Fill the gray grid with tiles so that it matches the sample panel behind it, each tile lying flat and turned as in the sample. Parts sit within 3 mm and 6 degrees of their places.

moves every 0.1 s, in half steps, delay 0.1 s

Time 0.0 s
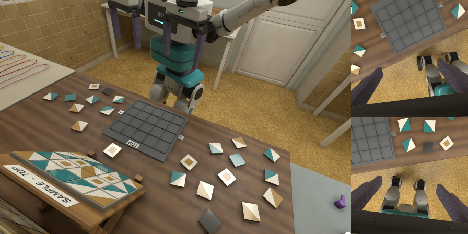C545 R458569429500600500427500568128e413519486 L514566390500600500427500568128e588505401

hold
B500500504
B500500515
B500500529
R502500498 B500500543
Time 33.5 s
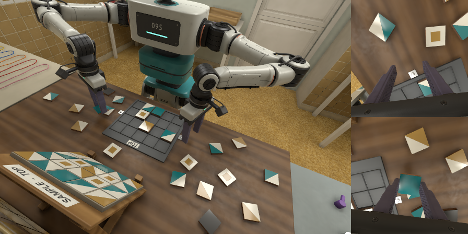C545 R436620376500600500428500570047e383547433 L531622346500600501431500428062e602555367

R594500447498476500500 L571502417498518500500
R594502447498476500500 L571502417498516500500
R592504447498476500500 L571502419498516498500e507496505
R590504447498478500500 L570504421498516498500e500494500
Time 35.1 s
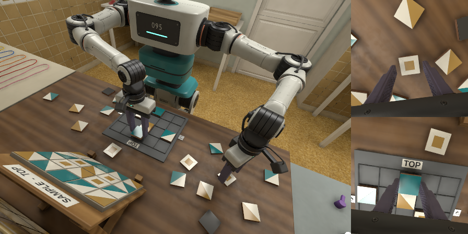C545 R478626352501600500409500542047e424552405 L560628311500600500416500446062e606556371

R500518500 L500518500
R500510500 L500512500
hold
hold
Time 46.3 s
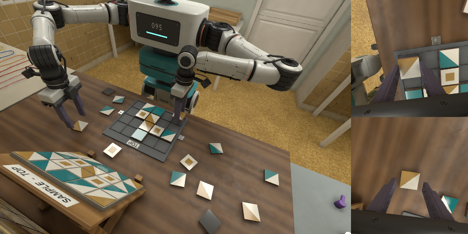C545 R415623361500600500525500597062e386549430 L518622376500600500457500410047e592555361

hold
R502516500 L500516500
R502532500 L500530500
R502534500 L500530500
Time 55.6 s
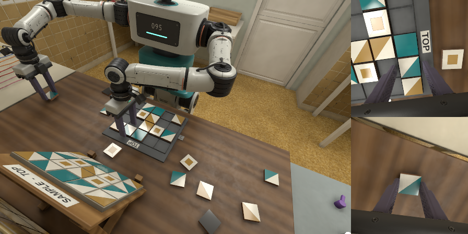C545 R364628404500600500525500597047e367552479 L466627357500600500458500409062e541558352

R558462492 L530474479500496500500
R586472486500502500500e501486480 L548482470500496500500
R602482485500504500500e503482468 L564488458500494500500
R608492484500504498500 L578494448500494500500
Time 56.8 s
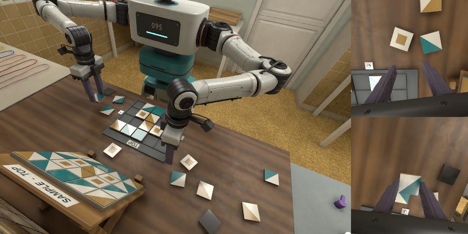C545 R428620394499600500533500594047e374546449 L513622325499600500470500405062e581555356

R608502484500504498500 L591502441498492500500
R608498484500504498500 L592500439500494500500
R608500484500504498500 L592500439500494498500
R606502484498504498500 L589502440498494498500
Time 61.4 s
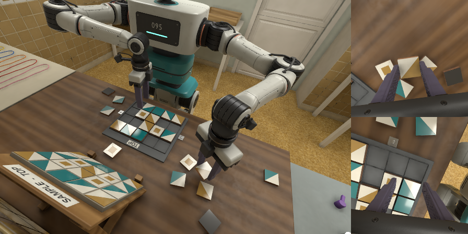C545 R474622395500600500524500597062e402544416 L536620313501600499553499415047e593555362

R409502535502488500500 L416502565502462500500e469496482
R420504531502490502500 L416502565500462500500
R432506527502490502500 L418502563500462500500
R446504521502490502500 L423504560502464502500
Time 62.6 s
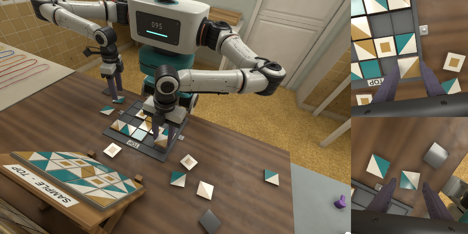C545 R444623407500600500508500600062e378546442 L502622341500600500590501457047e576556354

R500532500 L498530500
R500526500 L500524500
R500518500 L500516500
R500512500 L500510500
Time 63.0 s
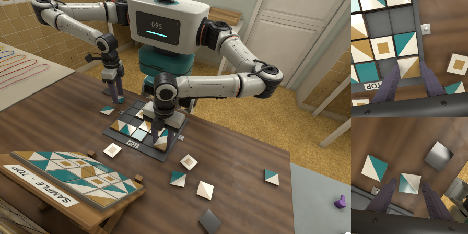C545 R444630407500600500509500600062e378550441 L501628341500600500590500457047e575558354

L502506500
hold
L500500500
R500500500500500500460 L500500500500498498515
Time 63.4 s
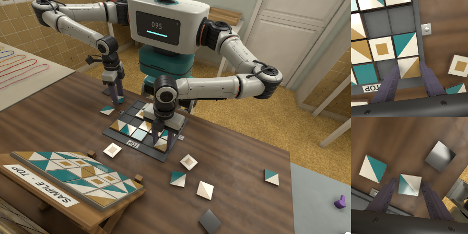C545 R444631407500600500509500600062e378551441 L501629341500600500590501457047e576559354

R500500500500500500460
R500500500500500500460 L500500500500500500500
hold
R500500500500500500460
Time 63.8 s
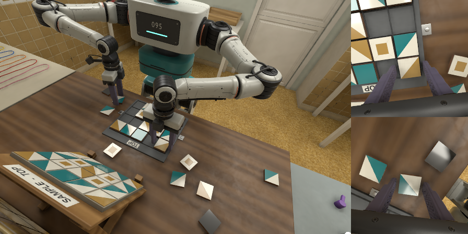C545 R444631407500600500509500600053e378551441 L501629341500600500591500458062e575559354

R500500500500500500490
R500496500500500500490 L500498500e502494500
R500478498500502500490 L500486498500498500500e500486498
R503460496500506500500e504474499 L503474496500496500500
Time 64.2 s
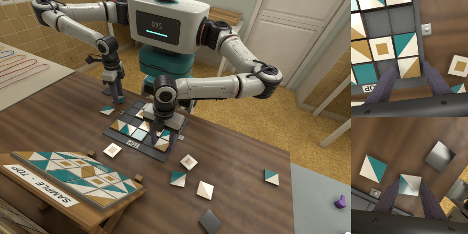C545 R444630407500600500509500600047e378550441 L501629341500600500591500458062e575559354

R512456490502512500500 L509470483500492500500
R526460478500514500500 L519472463500490500500
R539474464500518500500 L530484442500486500500
R549484454500524500500 L535490425500484500500
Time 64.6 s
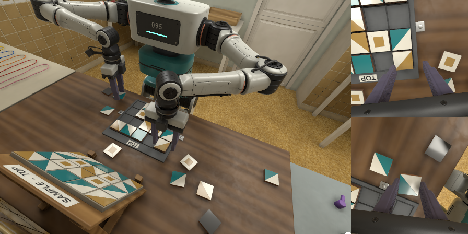C545 R448622403500600500518500598047e380545438 L504623335500600500593500464062e576555354

R558494447500524500500 L543496414500484500500
R560500443498522500500 L546502410500484500500
R553504452498520500500 L540506422498486500500
R541506462498516498500 L529506440498488500500
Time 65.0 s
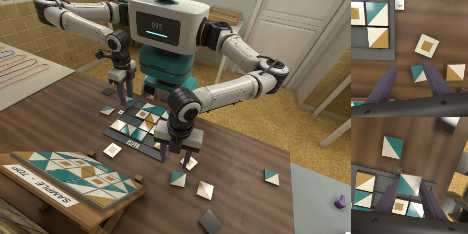C545 R460621391499600500536500593047e391544424 L514622316500600501597500476062e578554355

R526506476498510498500e523498482 L519504461498492500500
R515504486498506500500 L512504476498496500500
R505500493
L500500498
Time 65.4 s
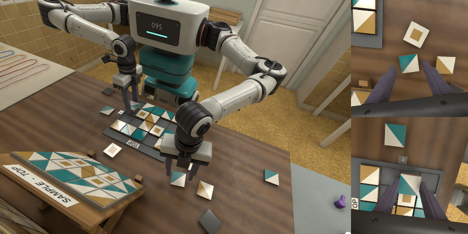C545 R465622387500600500542500591047e398544419 L517623308500600500598500481062e576555354

hold
hold
R500516502 L500516500
R500530502 L498530500
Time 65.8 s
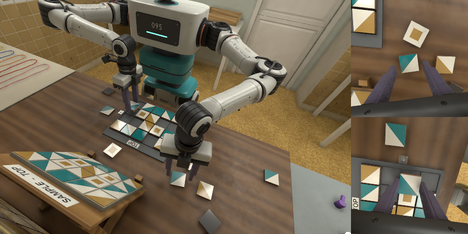C545 R465622386500600499542501591047e398544419 L517624308500600500598500481062e576555354

R500532502 L498532500
R500526502 L500524502
R500518500 L500518502
R500510500 L500512500
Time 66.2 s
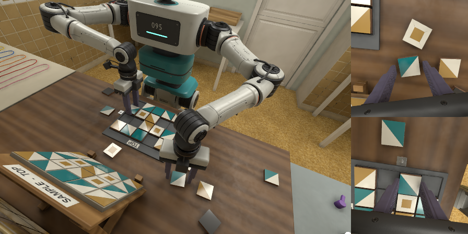C545 R465628387500600500542500591047e398548418 L517630308500600500598500481062e576558354

R500504500
hold
L500500500
R500500500500502500515 L500500500500500500460
L500500500500500500460
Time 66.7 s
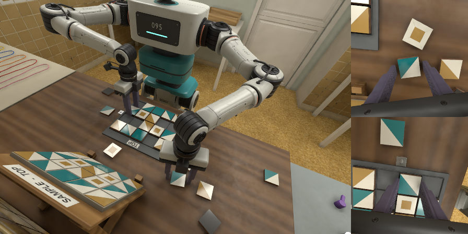C545 R465629387500600500542500591047e398548418 L517631308500600500598500481062e576558354

L500500500500500500460
hold
L500500500500500500460
L500500500500500500490
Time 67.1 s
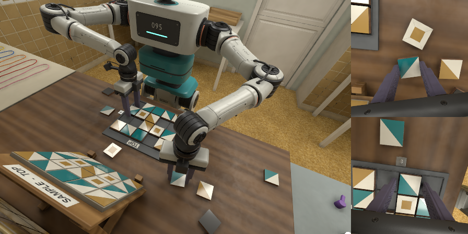C545 R465629387500600500543500590062e398549418 L517631308500600500598500481047e576558354

R500492500 L500488500500500500490
R498478500 L500470502500502500490
R492470499500498500500 L492458511500504500500
R484472501 L481460525500506500500
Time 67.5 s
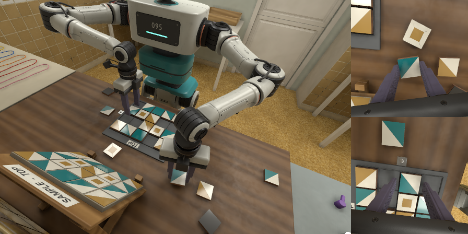C545 R465626387500600500543500590062e398547418 L517627308500600500598500480047e576557354

R470478499 L468466543500510500500
R458484499500498500500 L455478561500512500500
R445492499 L447488572502514498500
R434498497500498500500 L442496575502514500500
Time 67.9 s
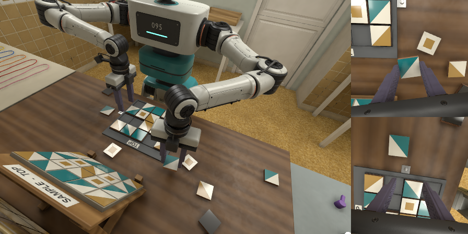C545 R457622387500600499541501591062e393545423 L509621320500600499596500472047e576555354

R430502496 L440500577502514500500
R433504499502498500500 L442504579502514500500
R443504498 L447504572500512500500
R456506498500498500500 L455506561500510500500
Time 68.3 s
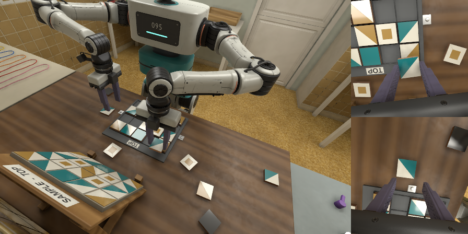C545 R442622386500600500540500592062e384546432 L496621337500600500593500462047e571555353

R470506499 L468506545502508500500
R482504499 L481504529
R490502500500500502500 L489502514502502500500
L495500505
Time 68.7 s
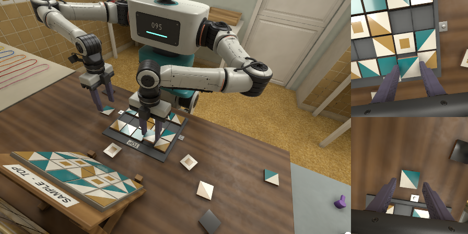C545 R436623386501600500539500592062e381547436 L490622346500600500591500458047e565556352

hold
hold
R500516500 L500512500
R500530500 L500526500
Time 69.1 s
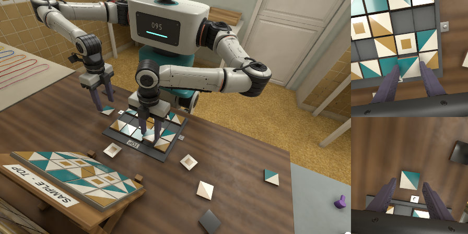C545 R436624386500600500539500592062e381547437 L490622346500600500591500458047e564556352

R500532500 L500526500
R500526500e503506496 L500520502
R500518500 L500514502e500502500
R500512500 L500508500e500496500
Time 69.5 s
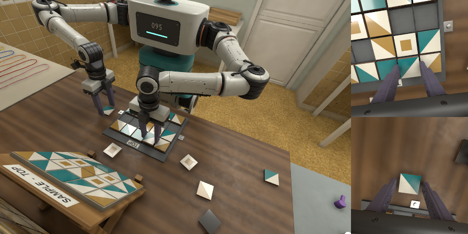C545 R436630386500600500539500592062e381549436 L490627346500600500591500458047e564558352

hold
L500502500
hold
R500500500500500500460 L500500500500500500515
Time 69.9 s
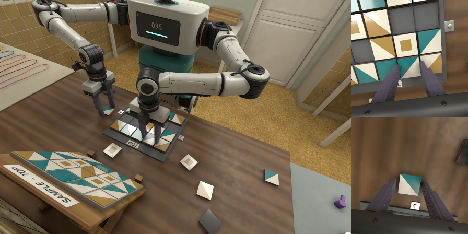C545 R436631386500600500539500592062e381550436 L490628346500600500591500458047e564558352

R500500500500500500460
R500500500500500500460
R500500500500500500460
R500500500500500500490
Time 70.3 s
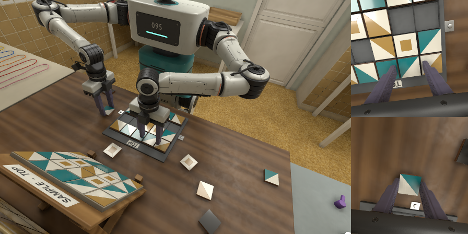C545 R436631386500600500539500592047e381550436 L490628346500600500591500458062e564558352

R500500500500500500490
R500488500500496500490 L502494500
R500468500500490500500 L502482498
R502456500500482500500 L517476495
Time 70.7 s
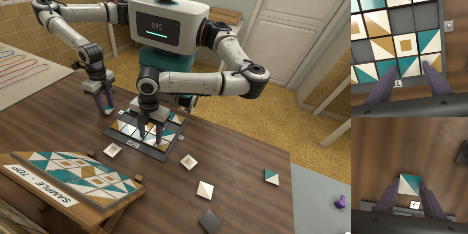C545 R436629386500600500537500593047e381549436 L490627346500600500591500458062e564558352

R506458499500470500500 L542476489
R511466496500464500500 L570480480500498500500
R514478492502464500500 L590488473
R516488491502464500500 L600494471500498500500
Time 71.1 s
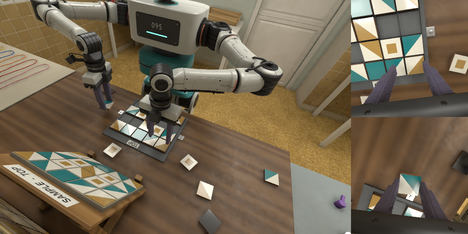C545 R437621386500600500515500599047e381546436 L501622343500600500591500458062e573555353

R520494489500464500500 L604498471
R524500490500464500500 L604500471
R526502488500464500500 L602500471500498500500
R527500486498464500500 L602500471
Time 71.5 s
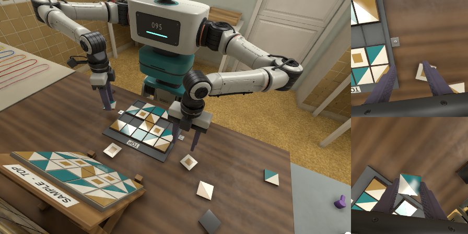C545 R442620383500600500487500599047e384545432 L524622336500600500591500459062e593555361

R526500488498464500500 L605500469500498498500
R526500488500464500500 L605502469
R527500486500462500500 L602502471500498498500
R527502486500462500500 L602502471
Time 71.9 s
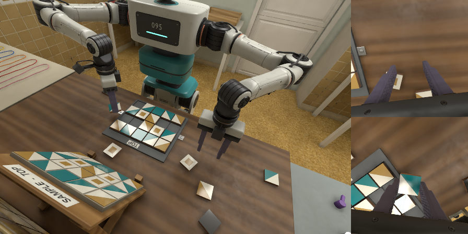C545 R448620380500600500459500591047e388546427 L547622329500600500592500460062e607555372

R527502486500464500500 L605500469
R527502486500464500500e521494481 L605500469498498500500
R526502488498464500500 L602502471
R524502490498464500500 L602504471500498498500
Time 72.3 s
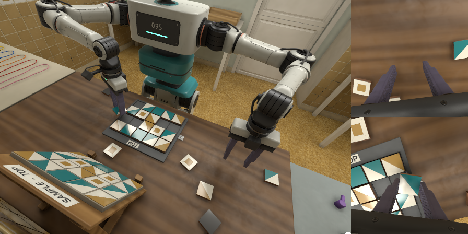C545 R454621377500600500435500576047e393546422 L571622322499600500592501461062e615555381

R522502490500464500500 L604504471500498498500
R516502491500464500500 L600502471
R513502494500466500500 L594502472
R509502495500472500500 L575504478500498498500
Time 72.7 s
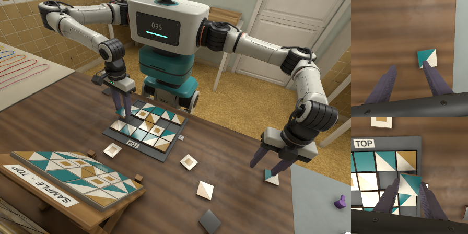C545 R458621375500600500416500554047e397547419 L593623315499600500593501462062e618555385

R507502497500480500500 L547504486
R502502498500488500500 L524500492
R500500500
L500500500498500500500
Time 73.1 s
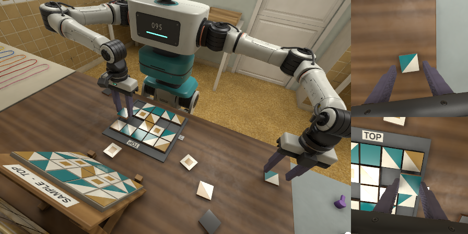C545 R460622375500600500409500542047e398547418 L603623312500600501593500463062e618555385

hold
hold
hold
R500516500 L500516500
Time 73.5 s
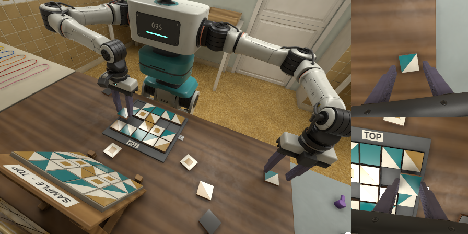C545 R460622375500600500410500543047e398547418 L602623312500600500593500463062e619555385

R500530500 L500530502
R500532502 L500532502
R500524500 L500526500
R500518500 L500518500
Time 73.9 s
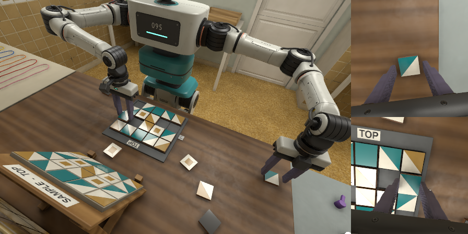C545 R460627375500600500410500543047e398550418 L603629312500600500593500463062e619556385

R500510500 L500512500
R500504500
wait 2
R500500500500500500515 L500500500500500500460
L500500500500500500460
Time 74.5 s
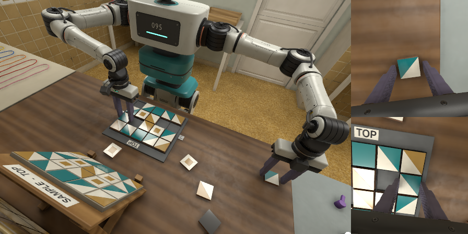C545 R460629375500600500410500543047e398552418 L603631312500600500593500463062e618556385

L500500500500500500460
hold
L500500500500500500460
L500500500500500500490
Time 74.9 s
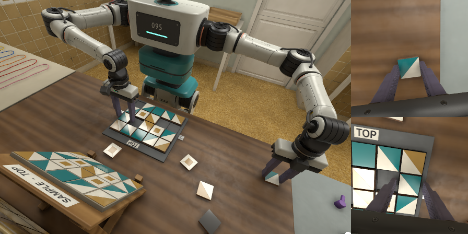C545 R460629375500600500410500543062e398552418 L603631312500600500593500463047e618556385

R500492500 L498488500500504500490
R500478500 L498470500500512500490
R501470496 L491458505500522500500
R499472492 L477458514500532500500
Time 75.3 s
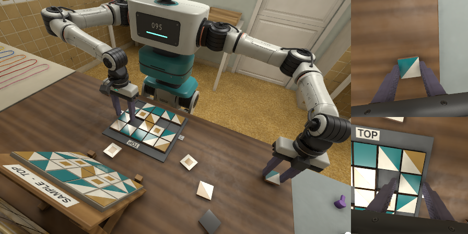C545 R460627375500600500410500543062e398550418 L602628312500600500591500459047e619556385

R499478484500502500500 L459468523500538500500
R498484477 L444478531500538500500
R497492471500502500500 L428488540502538500500
R498498465500504500500 L415496546502538500500
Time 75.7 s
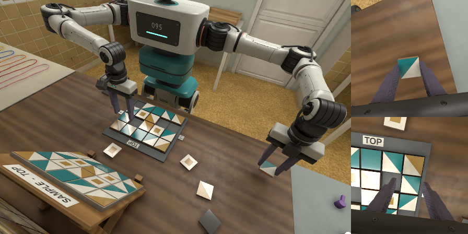C545 R459622371500600500410500544062e400548417 L594621317500600499577499436047e620555388

R497500459 L408500551502538500500
R496500455500502500500 L408500553502538500500
R496500455500504500500 L408500553502538502500
R496500455 L406500553502538502500
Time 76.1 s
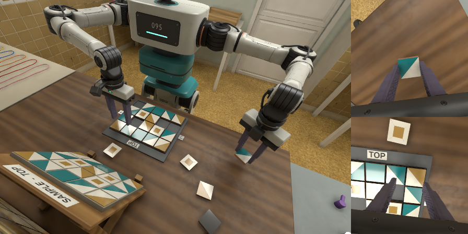C545 R458622362500600500411500546062e404549414 L574620329501600500554499416047e620555388

R496502455498502500500 L404500550502538502500
R496502453498502500500 L406502551502536500500
R496502453498502500500 L406502553502536500500
R498502455498504502500 L406502553500538502500
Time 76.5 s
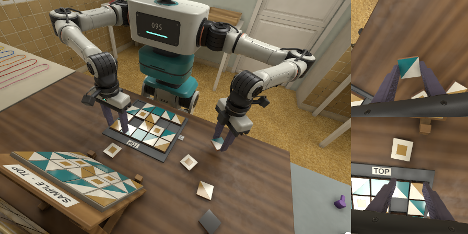C545 R457622352501600500412500547062e410550411 L554620340501600500528500404047e616556382

R496502455 L408502551500538502500
R496502453500502500500 L408502551502538500500
R495502457500504500500 L408502549502538500500
R496504463 L413502548502538500500
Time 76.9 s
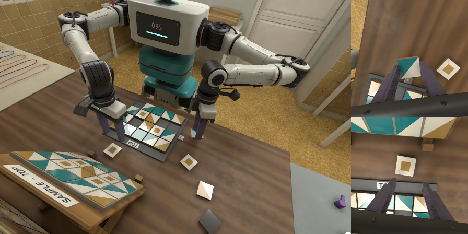C545 R456622342500600501413500549062e419551407 L533621352501600500499500400047e605559370

R497504469498502500500 L426502542502538502500e441456455
R498502475 L441502535500538502500e451450467
R499500484498502502500 L459500523500532502500e461486479
R500502488 L475504516502524502500e476498488
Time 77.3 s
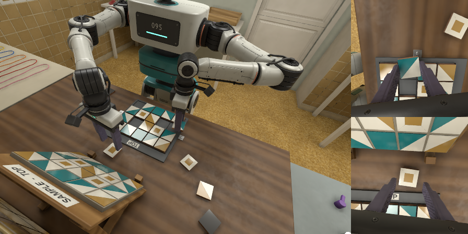C545 R455623335501600501414500551062e427553404 L516621362501600499469500405047e591555360

L487502506502514502500e489496494
L494498501500506500500e495500495
hold
hold
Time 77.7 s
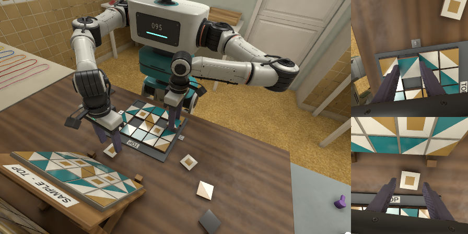C545 R455623333500600500414500551062e429553404 L513622364500600500458500409047e587555359

hold
R500514500 L500514500
R500530500 L500526500
R500532500 L502526500
